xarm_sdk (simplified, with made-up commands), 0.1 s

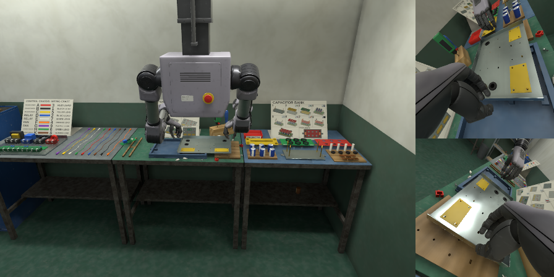R 526 -166 876, 0 -4 -100, 0 100 -4, 20, tips 15 29 124, 22 64 125, 5 64 125, -12 65 122, -32 65 109. L 500 213 884, 0 0 -100, -52 85 0, 16, tips 15 -32 124, 22 -62 125, 5 -64 125, -12 -65 122, -32 -66 110. Base. Camera -1153 -120 1599, 91 6 -40, 6 -100 -1
right.set_servo_cartesian([526.5, -166.4, 875.8, -177.5, 0.2, -179.9])
right.set_gripper_position(177)
right.move_thumb(15.1, 29.3, 124.1)
right.move_index(22.0, 64.5, 124.9)
right.move_middle(5.0, 64.2, 125.1)
right.move_ring(-12.4, 65.1, 121.5)
right.move_little(-31.9, 65.4, 109.5)
left.set_servo_cartesian([500.0, 213.1, 884.3, 179.7, -0.1, -148.7])
left.set_gripper_position(141)
left.move_thumb(15.2, -32.1, 123.7)
left.move_index(21.8, -62.4, 125.0)
left.move_middle(5.0, -63.6, 125.0)
left.move_ring(-12.4, -65.1, 121.8)
left.move_little(-32.0, -66.0, 109.6)
base.move(0.0, 0.0, 0.0)

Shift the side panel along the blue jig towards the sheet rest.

right.set_servo_cartesian([526.4, -166.5, 875.8, -177.5, 0.2, -179.9])
right.set_gripper_position(179)
right.move_thumb(15.1, 29.1, 124.2)
right.move_index(21.9, 64.5, 124.8)
right.move_middle(5.0, 63.9, 125.1)
right.move_ring(-12.3, 65.1, 121.5)
right.move_little(-31.3, 64.6, 109.4)
left.set_servo_cartesian([507.5, 206.3, 886.3, 179.2, 0.0, -157.7])
left.set_gripper_position(179)
left.move_thumb(15.2, -29.0, 124.7)
left.move_index(22.0, -65.0, 125.5)
left.move_middle(5.0, -63.9, 125.4)
left.move_ring(-12.8, -64.9, 121.9)
left.move_little(-31.7, -66.0, 109.6)
